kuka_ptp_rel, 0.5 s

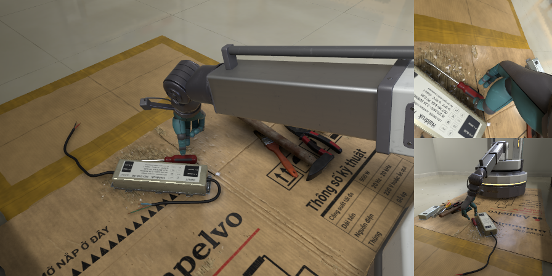R joints -5 72 254 -17 -60 58, 790 38 62, -20 22 -95, 66 -69 -30, 33, tips 15 23 122, 23 71 123, 6 72 123, -8 31 78, -18 32 70. Torso joints 10. Camera 325 434 655, 51 -53 -68, -72 -69 0

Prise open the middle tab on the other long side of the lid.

PTP_REL {A1 0.29, A2 -1.90, A3 11.7, A4 2.52, A5 0.36, A6 -1.07}
